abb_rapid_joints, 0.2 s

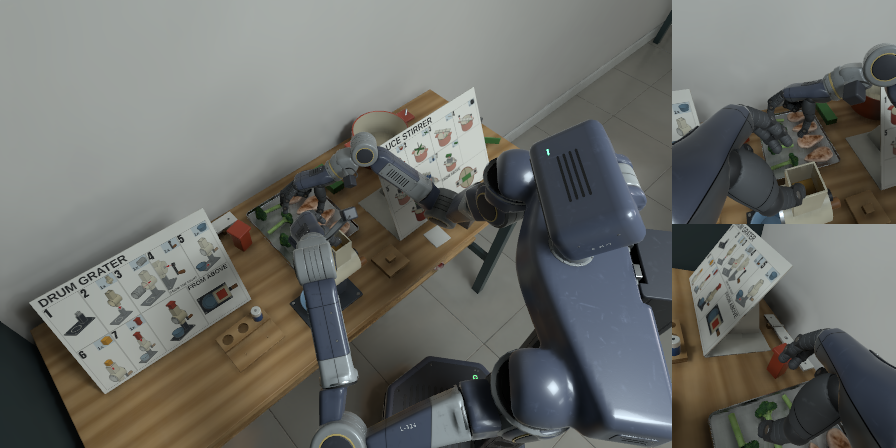R joints 55 39 -40 99 51 -77 1, 553 -274 190, 20 32 -93, 97 8 24, 70, tips 15 4 125, 23 89 126, 6 89 125, -10 40 66, -22 39 59. L joints 15 79 -63 89 83 -65 40, 456 -130 317, -33 -47 -82, -77 63 -5, 44, tips 15 -17 124, 24 -76 125, 6 -76 125, -10 -40 66, -22 -39 60. Torso joints 641. Base. Camera 333 457 1173, 10 -58 -81, -99 -16 -1
T_ROB_R: MoveAbsJ [54.9,38.9,-39.9,99.3,50.5,-77.0,1.1], vmax, fine, tool0;
T_ROB_R: g_MoveTo 69.7;
T_ROB_R: Set_thumb [14.7,4.3,124.5];
T_ROB_R: Set_index [23.5,89.0,125.8];
T_ROB_R: Set_middle [6.3,88.9,125.3];
T_ROB_R: Set_ring [-10.1,39.7,66.3];
T_ROB_R: Set_little [-21.5,39.0,59.5];
T_ROB_L: MoveAbsJ [15.3,79.2,-62.7,88.8,83.2,-65.3,39.6], vmax, fine, tool0;
T_ROB_L: g_MoveTo 43.7;
T_ROB_L: Set_thumb [15.5,-17.5,124.5];
T_ROB_L: Set_index [23.7,-76.0,125.3];
T_ROB_L: Set_middle [6.0,-76.3,125.3];
T_ROB_L: Set_ring [-9.6,-40.1,65.8];
T_ROB_L: Set_little [-21.7,-38.8,59.5];
Set_torso [640.8];
Set_base [0.0,0.0,0.0];

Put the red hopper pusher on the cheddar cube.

T_ROB_R: MoveAbsJ [49.5,38.2,-41.2,95.7,38.4,-69.1,10.2], vmax, fine, tool0;
T_ROB_R: g_MoveTo 69.8;
T_ROB_R: Set_thumb [14.8,4.1,124.5];
T_ROB_R: Set_index [23.4,89.2,125.8];
T_ROB_R: Set_middle [6.5,88.9,125.2];
T_ROB_R: Set_ring [-10.1,39.8,65.9];
T_ROB_R: Set_little [-20.7,38.8,59.5];
T_ROB_L: MoveAbsJ [22.7,74.5,-64.4,96.2,76.0,-59.7,38.5], vmax, fine, tool0;
T_ROB_L: g_MoveTo 43.5;
T_ROB_L: Set_thumb [15.8,-17.4,124.5];
T_ROB_L: Set_index [23.7,-76.1,125.3];
T_ROB_L: Set_middle [6.0,-76.4,125.2];
T_ROB_L: Set_ring [-9.7,-39.9,65.7];
T_ROB_L: Set_little [-21.5,-38.7,59.5];
Set_base [-0.1,-0.1,0.0];
